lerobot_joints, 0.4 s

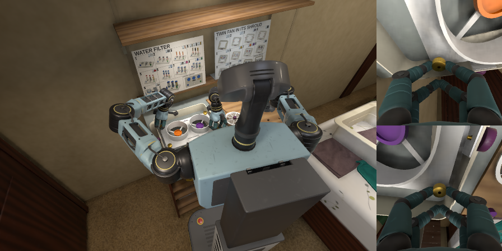R joints 84 25 -92 96 -85 94 -39, 409 -65 71, -22 -8 -97, 34 -94 0, 16, tips 19 -16 130, 19 17 131, -19 5 127, -19 -4 127. L joints 102 37 -116 87 -94 86 -135, 532 272 72, 2 35 -94, -100 6 0, 16, tips 19 15 130, 19 -17 131, -19 -5 127, -19 5 126. Torso joints 649. Base. Camera -240 205 828, 69 -10 -72, -20 -98 -6
{"right_j1.pos": 84.4, "right_j2.pos": 25.0, "right_j3.pos": -92.3, "right_j4.pos": 95.6, "right_j5.pos": -84.9, "right_j6.pos": 94.3, "right_j7.pos": -38.7, "right_grip.pos": 15, "right_thumb_x.pos": 18.9, "right_thumb_y.pos": -15.5, "right_thumb_z.pos": 130.3, "right_index_x.pos": 18.6, "right_index_y.pos": 17.0, "right_index_z.pos": 130.6, "right_middle_x.pos": -18.6, "right_middle_y.pos": 5.3, "right_middle_z.pos": 127.1, "right_ring_x.pos": -18.6, "right_ring_y.pos": -4.1, "right_ring_z.pos": 127.1, "left_j1.pos": 101.7, "left_j2.pos": 37.3, "left_j3.pos": -116.5, "left_j4.pos": 86.9, "left_j5.pos": -94.2, "left_j6.pos": 85.5, "left_j7.pos": -134.8, "left_grip.pos": 14, "left_thumb_x.pos": 19.4, "left_thumb_y.pos": 15.5, "left_thumb_z.pos": 129.6, "left_index_x.pos": 18.6, "left_index_y.pos": -16.7, "left_index_z.pos": 130.5, "left_middle_x.pos": -18.6, "left_middle_y.pos": -4.6, "left_middle_z.pos": 126.6, "left_ring_x.pos": -18.6, "left_ring_y.pos": 4.9, "left_ring_z.pos": 126.4, "t1.pos": 649.2, "forward.pos": 0.0, "left.pos": 0.0, "turn_left.pos": 0.0}

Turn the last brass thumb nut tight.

{"right_j1.pos": 84.5, "right_j2.pos": 25.3, "right_j3.pos": -92.2, "right_j4.pos": 95.7, "right_j5.pos": -84.8, "right_j6.pos": 94.2, "right_j7.pos": -38.2, "right_grip.pos": 1, "right_thumb_x.pos": 19.5, "right_thumb_y.pos": 15.4, "right_thumb_z.pos": 111.4, "right_index_x.pos": 9.6, "right_index_y.pos": -24.1, "right_index_z.pos": 103.6, "right_middle_x.pos": -18.6, "right_middle_y.pos": -24.5, "right_middle_z.pos": 104.3, "right_ring_x.pos": -18.6, "right_ring_y.pos": 25.8, "right_ring_z.pos": 103.4, "left_j1.pos": 102.4, "left_j2.pos": 38.4, "left_j3.pos": -116.8, "left_j4.pos": 89.3, "left_j5.pos": -96.1, "left_j6.pos": 83.8, "left_j7.pos": -140.8, "left_grip.pos": 1, "left_thumb_x.pos": 18.7, "left_thumb_y.pos": -12.5, "left_thumb_z.pos": 113.8, "left_index_x.pos": 18.6, "left_index_y.pos": 24.5, "left_index_z.pos": 102.0, "left_middle_x.pos": -18.6, "left_middle_y.pos": 24.4, "left_middle_z.pos": 104.6, "left_ring_x.pos": -18.6, "left_ring_y.pos": -23.1, "left_ring_z.pos": 105.2, "t1.pos": 649.3, "forward.pos": 0.0, "left.pos": -0.1, "turn_left.pos": 0.0}
